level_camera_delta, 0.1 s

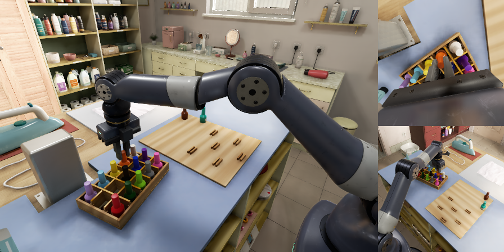R -197 408 513, -5 100 5, 69 0 73, 15. Base. Camera 492, 1 51 86, 100 -2 0

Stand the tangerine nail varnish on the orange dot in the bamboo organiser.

R500506500500500500515 B500500500
